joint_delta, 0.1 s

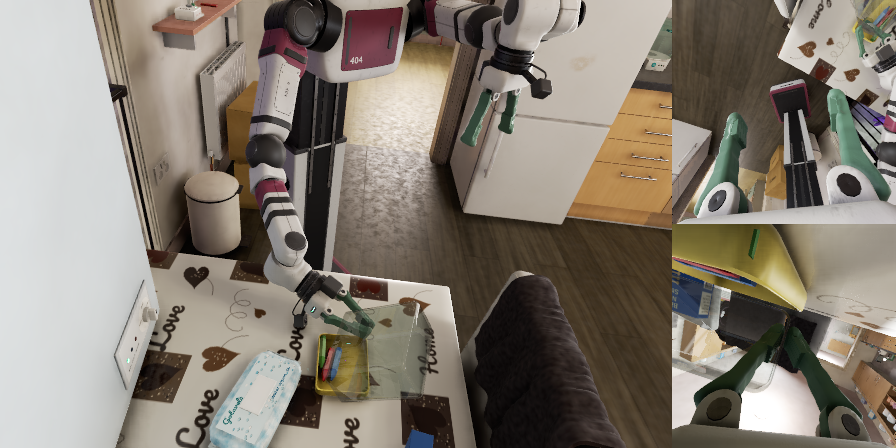R joints 19 29 51 108 -37 84, 562 -331 56, 85 41 -34, -45 89 -7, 2. L joints 96 -3 27 -160 115 -150, 526 -57 407, 0 0 -100, 0 -100 0, 100. Torso joints 837. Camera 942 -767 739, -60 52 -60, 60 80 9

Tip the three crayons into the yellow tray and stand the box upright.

R500501495518499480498 L499500503500502501500
